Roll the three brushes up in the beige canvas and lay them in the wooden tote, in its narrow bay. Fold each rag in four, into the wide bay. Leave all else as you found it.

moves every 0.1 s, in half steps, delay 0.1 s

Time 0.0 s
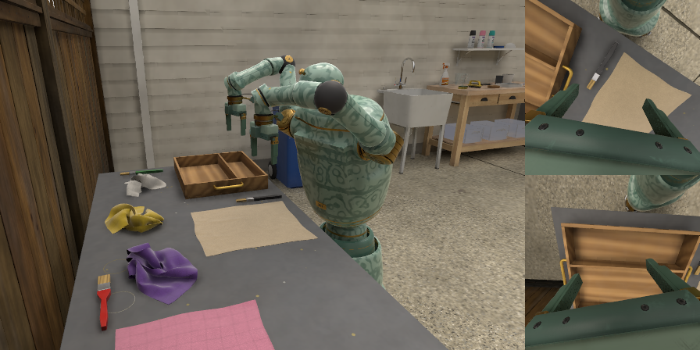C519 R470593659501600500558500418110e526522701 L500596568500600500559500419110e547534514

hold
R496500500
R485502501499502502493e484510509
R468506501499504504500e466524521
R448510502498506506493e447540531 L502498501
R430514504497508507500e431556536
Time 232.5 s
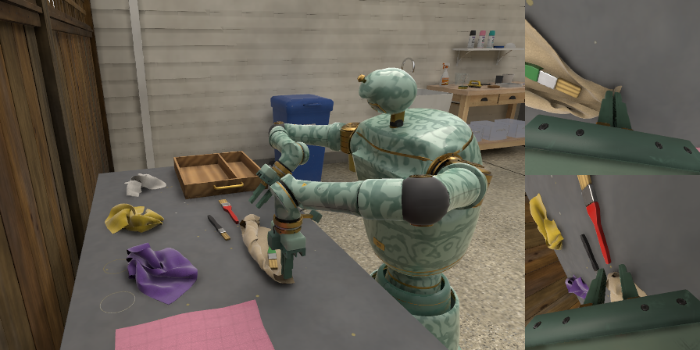C519 R492625534436574478570567525023e517584618 L514635446500600499533499406002e572565405

L486498525 B496514500
L485498522 B496514500
L486500520 B496513500
L488498519 B497512500
L488498519 B497511500
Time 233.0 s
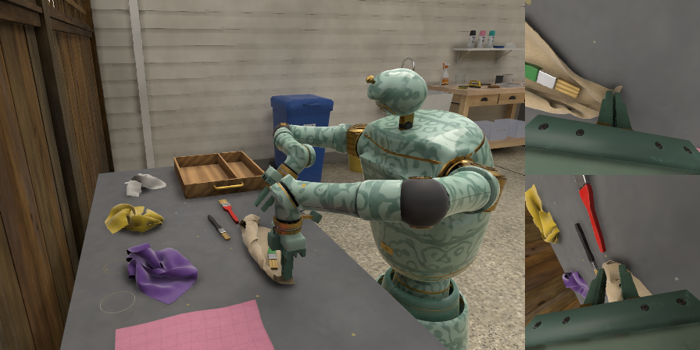C519 R497626528436574478570567525023e522584611 L515635445500600499533500406002e571565403

L489500517 B497510500
L492500516 B497509500
L492498514 B498508500
L493498512 B498508500
L491498512 B498507500
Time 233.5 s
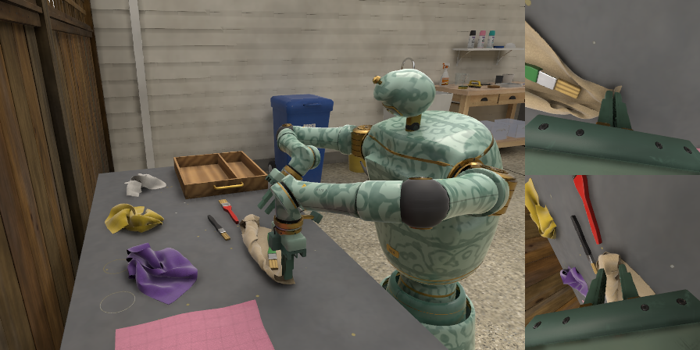C519 R500626524436574478570567525023e524584607 L515635445500600499533500406002e571566403

L495498509 B499506500
L496498509 B499504500
L496500505 B499503500
L499498504 B499503500
R502498501 L499498502
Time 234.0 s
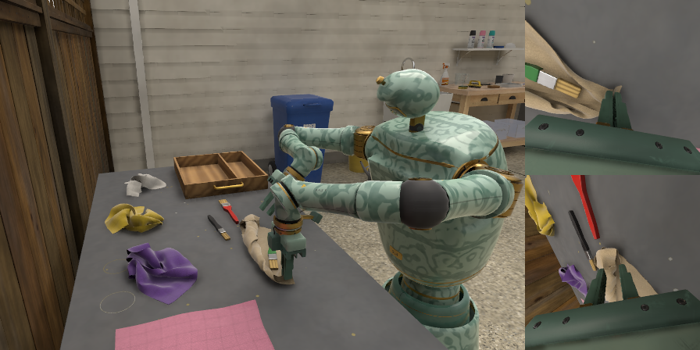C519 R501626522436574478570567525023e526584605 L515635445500600499533499406002e571566402

hold
hold
hold
hold
hold
R502498494501502496503
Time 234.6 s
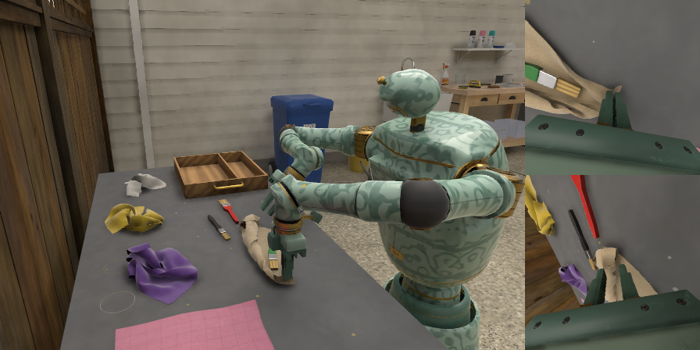C519 R502626521436574478570567525023e526584605 L515635445500600499533500406002e571566402

R501498485501502492505
R502496471501504485500
R503494458501506479503
R505492448504508474500
R507492443504508472503
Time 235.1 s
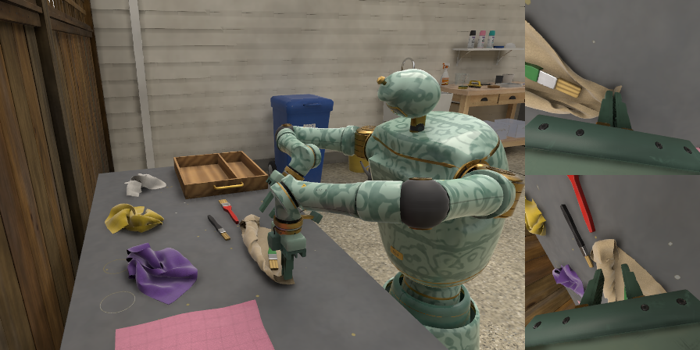C519 R502625516444580481577560523031e522582598 L515635445500600499533499406002e571566402

R506490438503510469500
R506492438504510467500
R508498439504510467500
R507504441505510470500
R507508441505510470500
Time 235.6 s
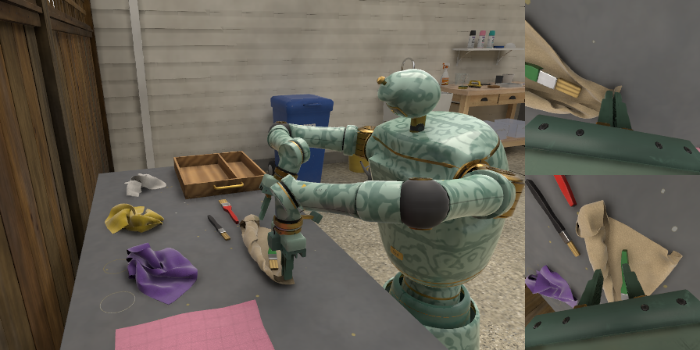C519 R504624500467594489592534518034e515575578 L515635445500600499533499406002e571566402

R507512441507510471503
R508516445506510472500
R508516450505510474500
R507520458504508478500
R505522470504506484500
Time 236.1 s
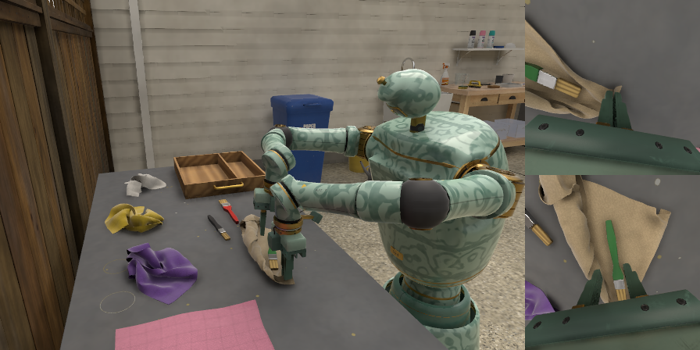C519 R506627485492600498599508510037e514575559 L515635445500600499533499406002e571566402

R504528484
R502530494501502498500
R500528500
R500524500
R500518500
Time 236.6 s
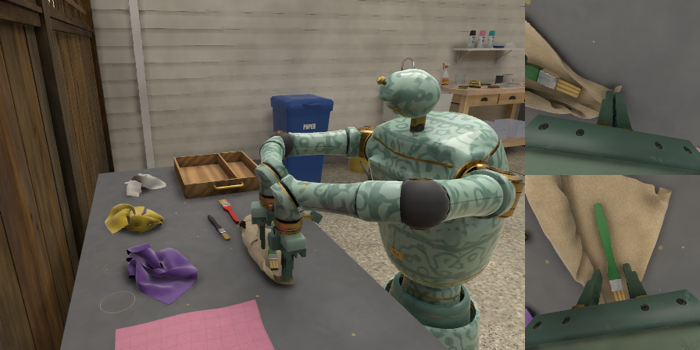C519 R506635481500600501600500507037e514579553 L515635445500600499533500406002e571566402

R502510501
R502504501
hold
hold
hold
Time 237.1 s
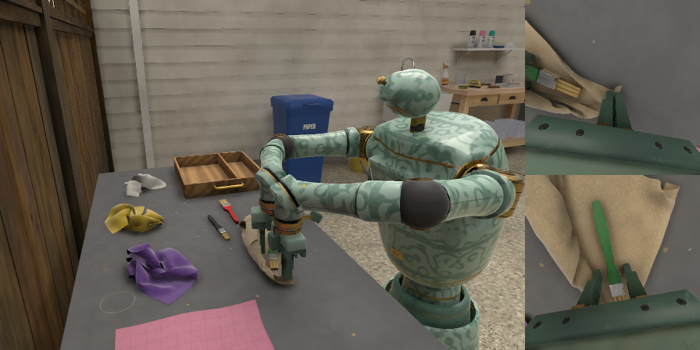C519 R506638481500600500600500507037e514581553 L515635445500600499533500406002e571566402

R502498501500500500495
hold
R500498500500500500495
hold
R502498501500498500495
hold
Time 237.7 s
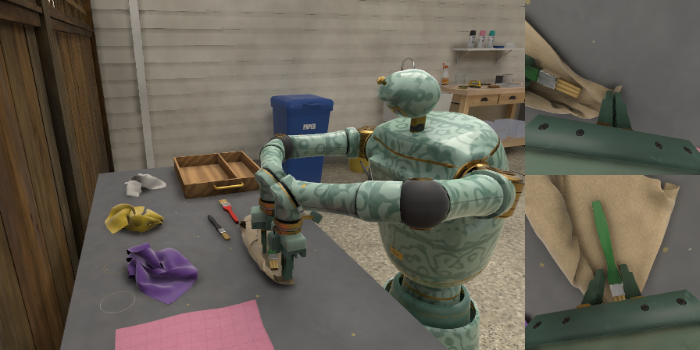C519 R506637481500600500600500507024e514581553 L515635445500600499533500406002e571566402

R502500501500500500495
hold
R500498500500500500495
hold
hold
hold
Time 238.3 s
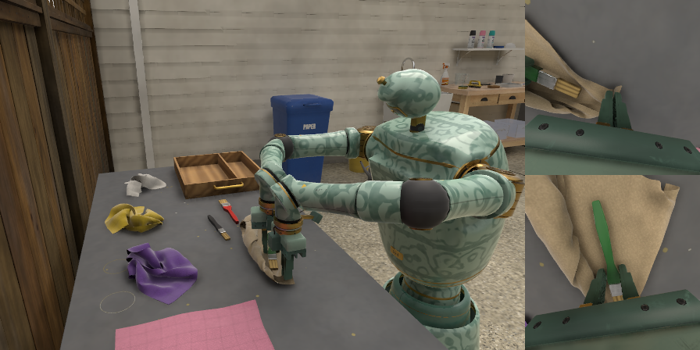C519 R506637481500600500600500508023e514581553 L515635445500600499533500406002e571566402

R502492501
R502484501
R502472501
R502462501
R499454508
R499456519
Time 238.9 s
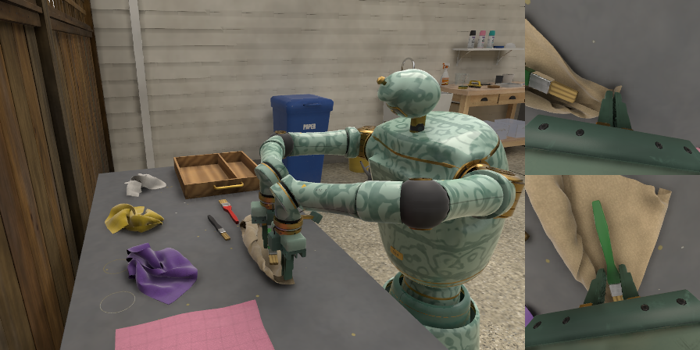C519 R506631481500600500600500508023e514576553 L515635445500600499533500406002e571566402

R496464539498496499500
R493476557500494500500
R491486576500492500500
R488494588500490500500
R489498592500490500500
